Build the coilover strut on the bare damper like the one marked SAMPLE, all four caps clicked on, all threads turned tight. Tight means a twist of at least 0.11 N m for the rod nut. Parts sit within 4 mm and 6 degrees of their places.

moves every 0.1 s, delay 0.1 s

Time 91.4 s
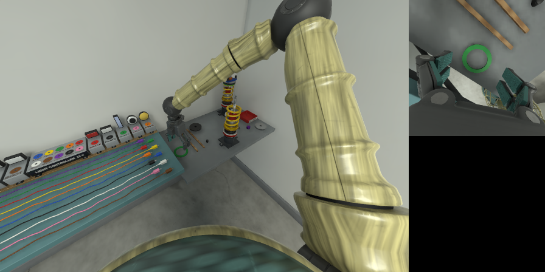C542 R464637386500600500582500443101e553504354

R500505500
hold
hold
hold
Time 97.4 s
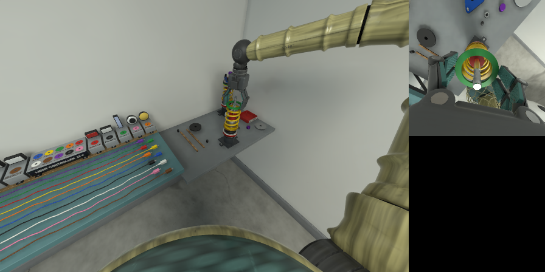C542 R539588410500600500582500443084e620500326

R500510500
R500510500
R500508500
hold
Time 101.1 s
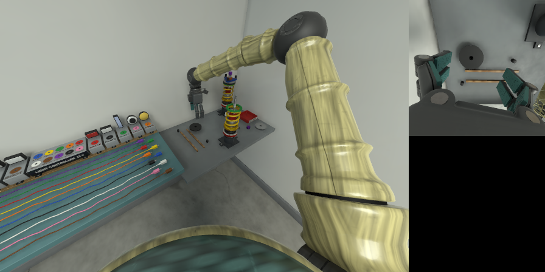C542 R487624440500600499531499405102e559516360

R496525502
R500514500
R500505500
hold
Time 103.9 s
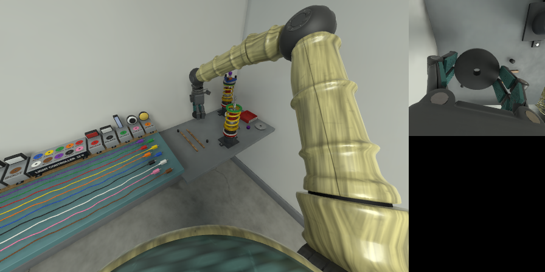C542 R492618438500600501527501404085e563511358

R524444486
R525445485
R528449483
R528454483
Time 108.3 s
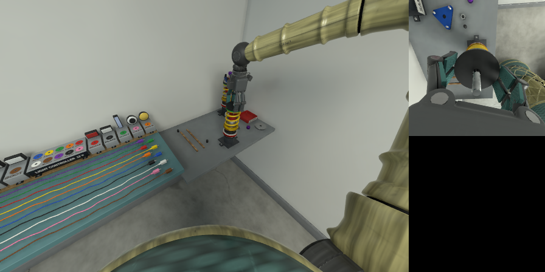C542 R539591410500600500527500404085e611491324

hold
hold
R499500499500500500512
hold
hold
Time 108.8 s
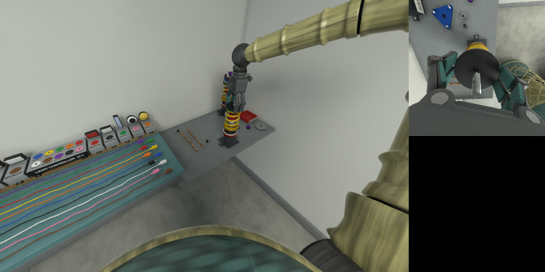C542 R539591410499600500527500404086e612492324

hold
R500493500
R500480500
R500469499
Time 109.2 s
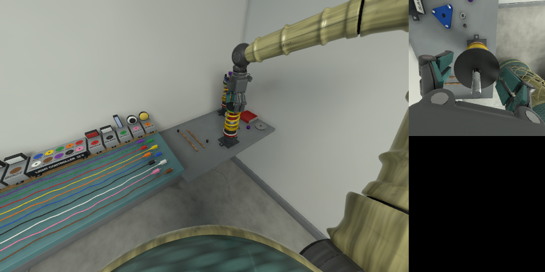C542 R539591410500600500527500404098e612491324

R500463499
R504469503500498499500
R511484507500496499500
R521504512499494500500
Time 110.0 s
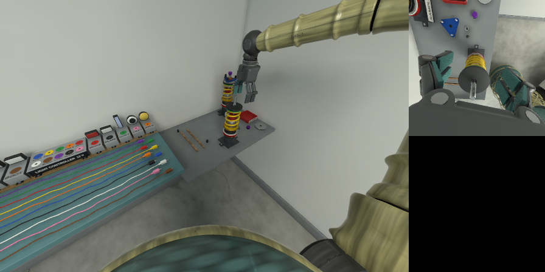C542 R551584418500600500540500408098e618495323

R537534521500489499500
R530529518501490500500
R521520512501493500500
R515514509501495499500
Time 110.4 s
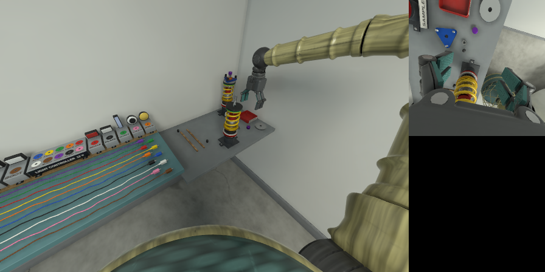C542 R567599427499600500555500417098e625507327

R514513509500495499500
R520519512500494500500
R529527517500491500500
R535534520500489500500
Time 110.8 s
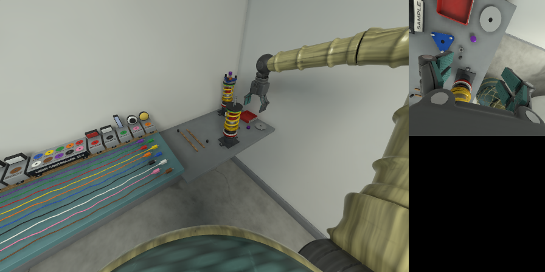C542 R575606432500600500562500422098e628512330

R537536522501488500500
R538536523501488499500
R538536523500488499500
R532535519500490500500
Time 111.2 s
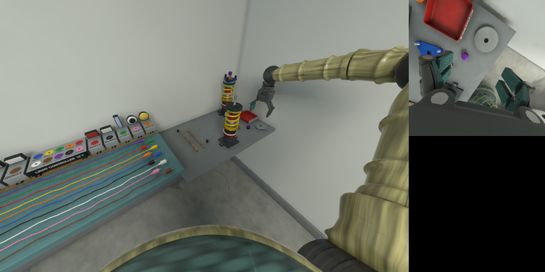C542 R592622442500600500575500434098e631525335

R521532512501493500500
R511525506501496499500
R503518502
R499511500
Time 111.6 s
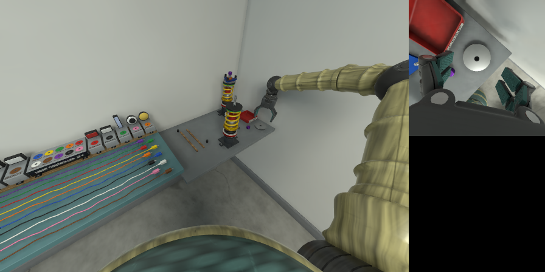C542 R602636448500600499583500444098e632534340

R499504499
hold
R499499500
hold
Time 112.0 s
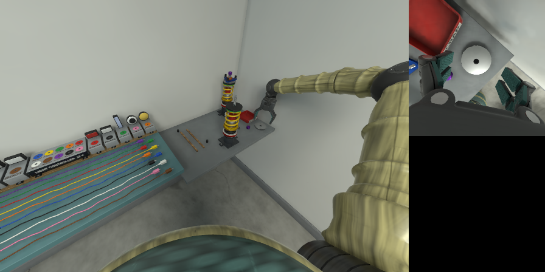C542 R602639448500600500583500444098e632536341

R499506500
R498516500
R498524501
R499527501
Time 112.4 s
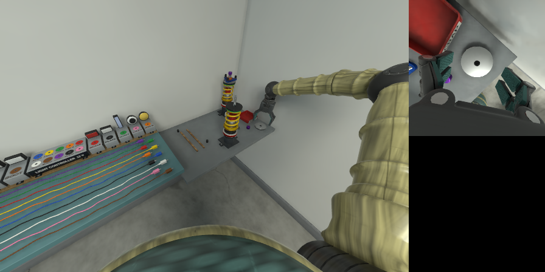C542 R602644448500600500583500444098e631537342

R499523501
R499515500
R499507499501500500500
hold
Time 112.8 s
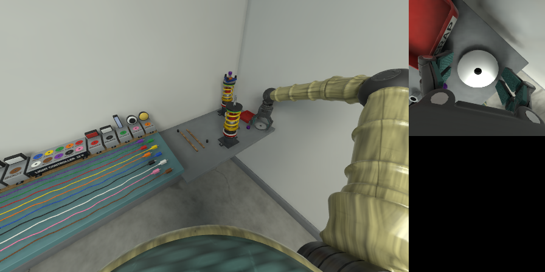C542 R602653448500600500582500443098e630542344

R500499500
hold
hold
R500499499500500500470
hold
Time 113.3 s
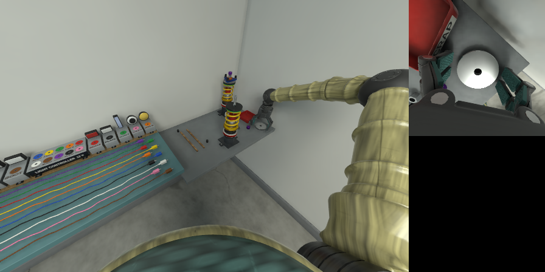C542 R602653448500600500582500443098e630542344

hold
hold
R499500500
hold
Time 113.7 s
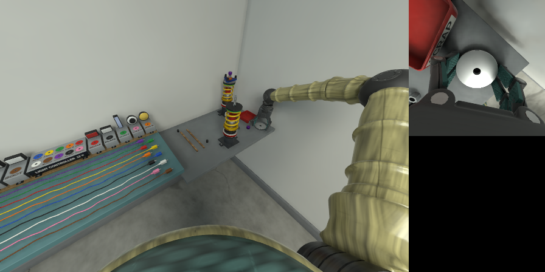C542 R602653448500600500582500443081e630542344

R499492500
R499480500
R495465497
R490453493
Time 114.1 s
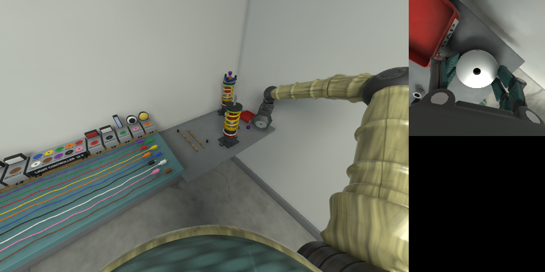C542 R602650448500600500582500443080e630540343

R484447490
R480445488
R478445487
R477445486
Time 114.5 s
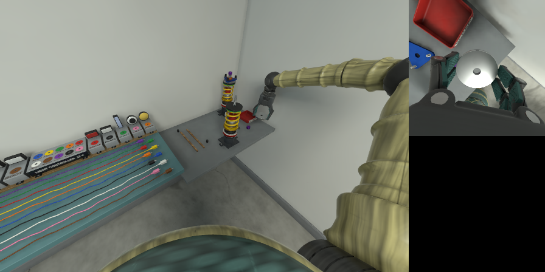C542 R594625444500600501583500444080e632529337

R475446485
R474447484
R471449483
R469450482
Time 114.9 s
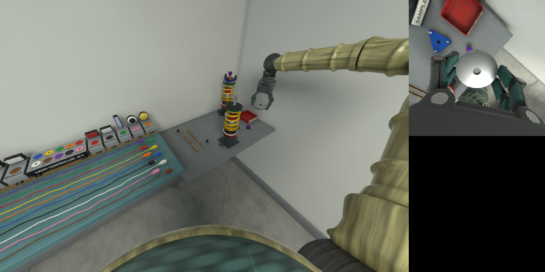C542 R585605438500600501583500444080e632518331

R469456482
R472464484
R479474487
R485483491
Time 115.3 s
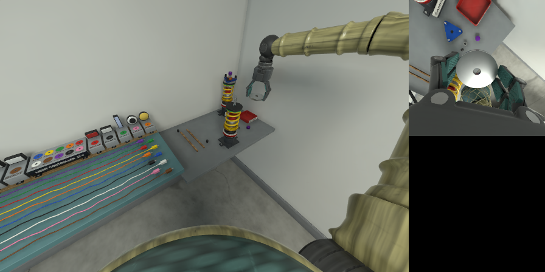C542 R573587431500600500583500444080e629509326

R483484490
R475477486
R466470480
R459470475
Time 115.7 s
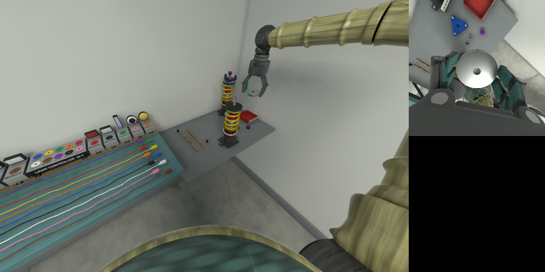C542 R564578426500600500583500444080e626504324

R456475473
R455483473
R461492477
R473500484
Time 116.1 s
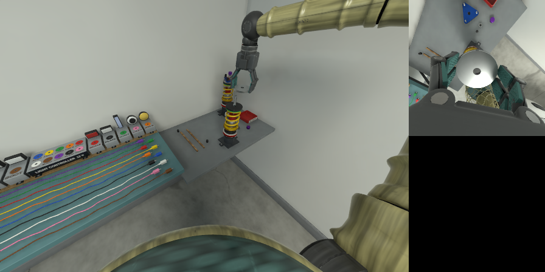C542 R544567413501600500583500444080e620495321

R486507492500500501500
R495512497
R500510499
R500504500
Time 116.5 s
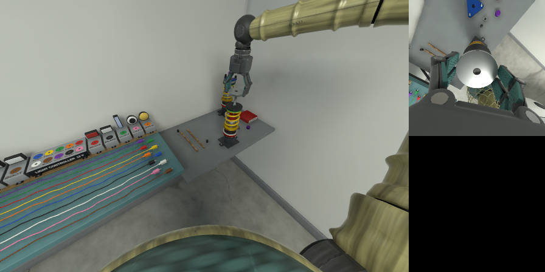C542 R538570410500600500583500444080e617494322

hold
hold
hold
R500500500
R501501500
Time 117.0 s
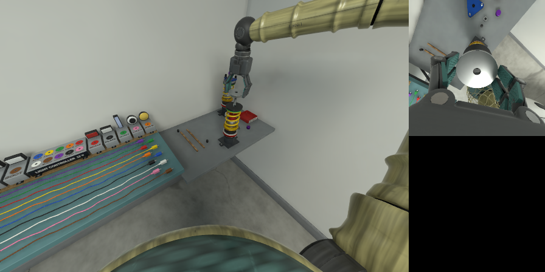C542 R538572410500600500583500444080e618494322

R500504500
R500508500
R500514500
R499519500
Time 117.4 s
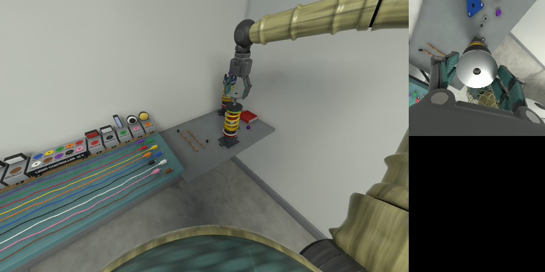C542 R539573410500600500583500444080e618495322

R499519500
R500516499
R500514499
R499512499
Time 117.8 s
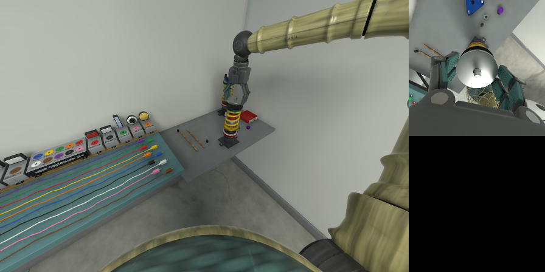C542 R539582410500600500583500444080e618497324

R499511500
R499510500
R499506499
hold
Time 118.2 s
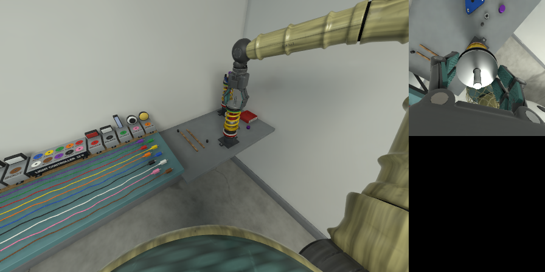C542 R539588410500600500583500444080e618498326

hold
R500500499500500500522
hold
hold
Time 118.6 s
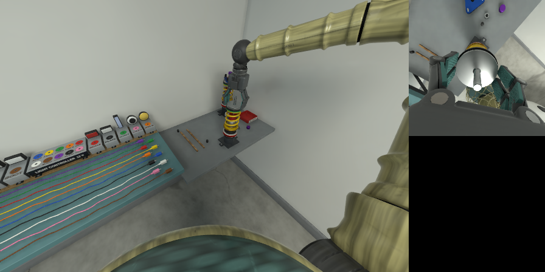C542 R539588410500600500583500444089e618498326

R499500500
R499493500
R499479500
R500469500
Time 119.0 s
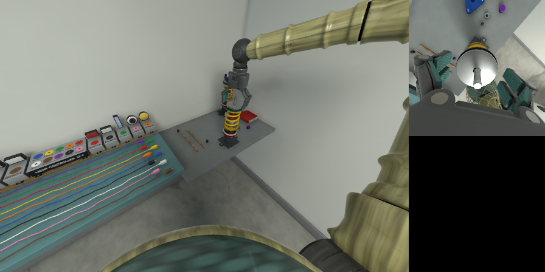C542 R539586410500600500583500444103e618498326

R500467502
R502480508500499500500
R504501516499497500500
R506522525499495500500
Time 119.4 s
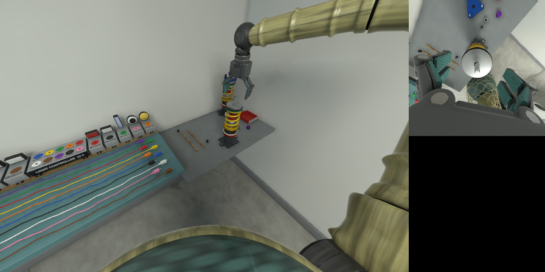C542 R540575413500600500583500445103e618495324

R508537532500494500500
R509543535501494500500
R510544535501494500500
R508537529501495500500
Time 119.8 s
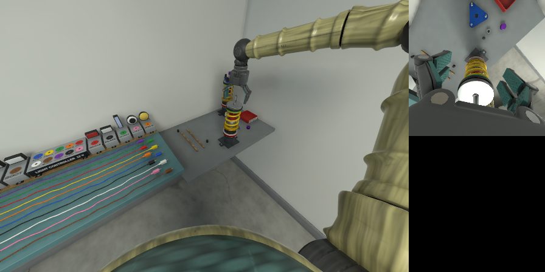C542 R543591427500600500588500452103e615503333

R505526520501496500500
R504519515501497500500
R504519516501497499500
R505528522500496499500
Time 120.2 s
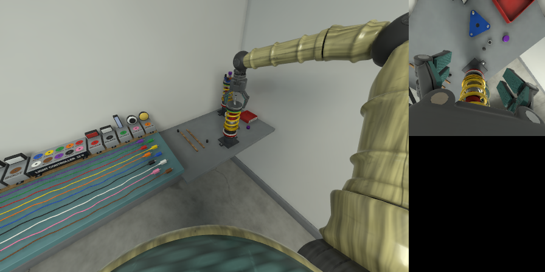C542 R546603436500600500591500458103e612511341

R507538530500495500500
R510545535501494500500
R511547537501494500500
R509545532501494500500
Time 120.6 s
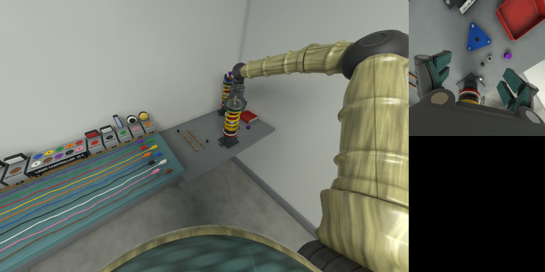C542 R549620450500600499594500465103e607522350

R505541524501495500500
R503533514
R501523505
R500513500
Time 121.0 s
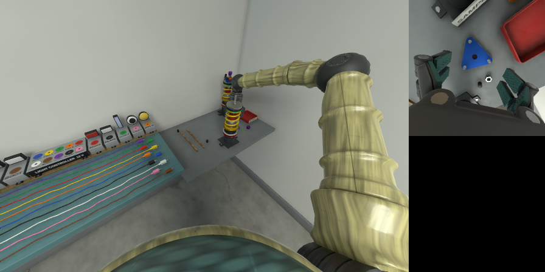C542 R552636458500600499596500470103e602535358

hold
hold
R500499500
hold
hold
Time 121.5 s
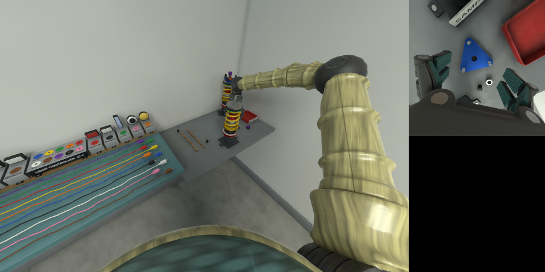C542 R552639459500600500595500470103e602537359

R500511502500499500500
R501522504500498500500
R501528504500498500500
R500526503500498500500
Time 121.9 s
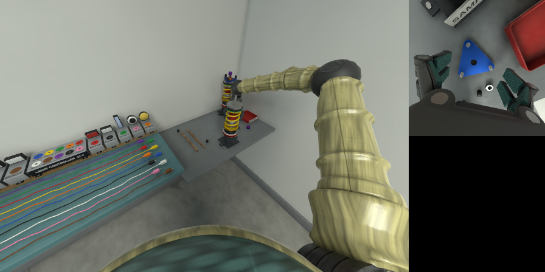C542 R552644460500600500596500472103e601540361

R500519500
R499512500
hold
hold
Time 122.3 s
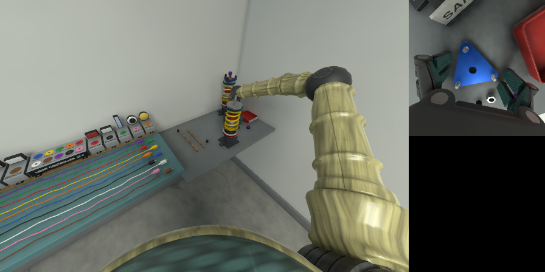C542 R552654460500600500596500473103e600545363

R500499499
hold
hold
hold
R499499500500500500468
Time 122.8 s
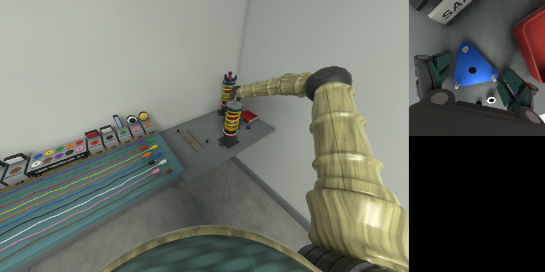C542 R553654460500600500596500473103e600545363

hold
hold
hold
hold
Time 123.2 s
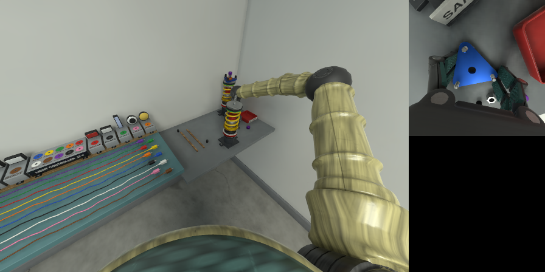C542 R552654460500600500596500473083e600545363

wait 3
R500492500
R500479500
R500462500500499500500
R499449499500497500500e503476491
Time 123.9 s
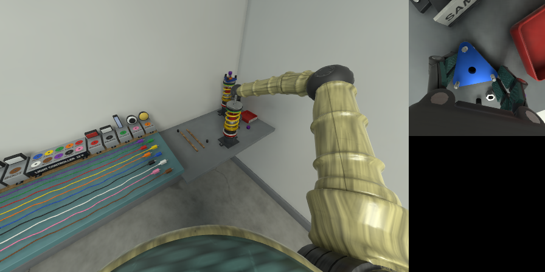C542 R553650460500600500596500473083e601543362

R499442499500496500500e503472489
R499439499500495500500e502473489
R499437498500494500500
R499437495500494500500
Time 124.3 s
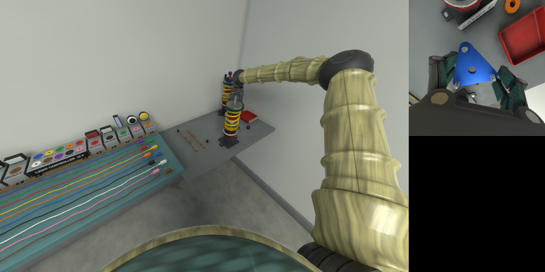C542 R553626460500600500598500479083e602532357

R497438489500494500500
R496441482499494499500
R494447477499494499500
R492455472499494500500
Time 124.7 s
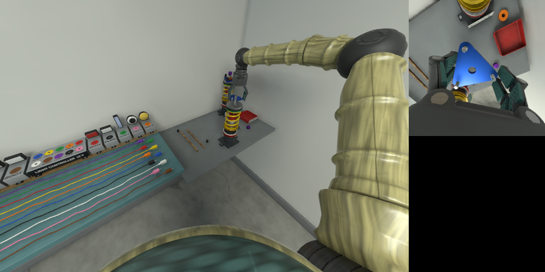C542 R552599456500600501599500488083e605520350

R493466474500495500500
R496478481500497500500
R496484482499498500500
R494481477499497500500
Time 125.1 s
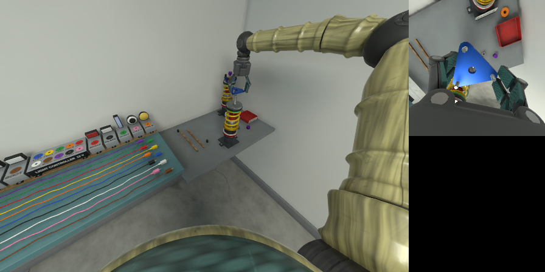C542 R549584446500600501600500496083e610512343

R491474466500496500500
R489469455500495500500
R488471449499494500500
R488478448499494501500
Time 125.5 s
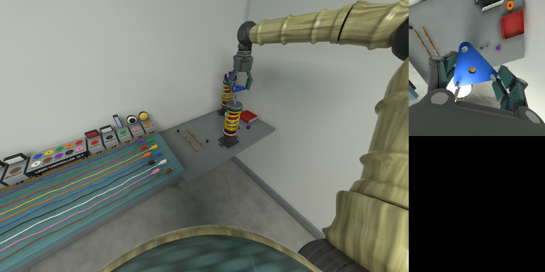C542 R547575434500600501600500501083e616505334

R489489455499495501500
R492498467499497500500
R495506482
R497512493499499500500
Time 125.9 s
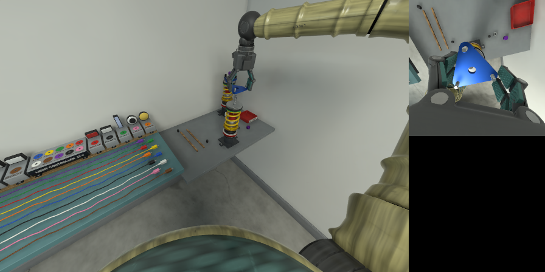C542 R542568412500600501600500509083e624501324

R499512499
hold
hold
R499498499
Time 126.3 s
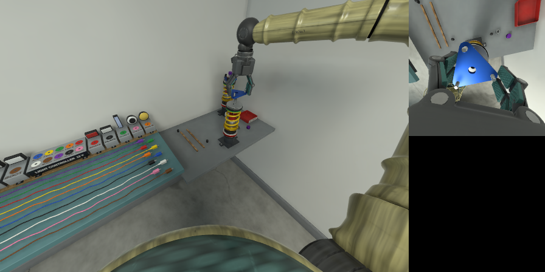C542 R541572410500600500599500510083e624502324

hold
R500500500
R500501500
R499503500
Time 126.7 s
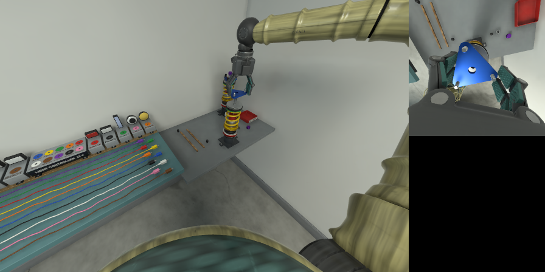C542 R541572410500600500600500510083e625502324

R499506500
R500512500
R500519500
R500522500
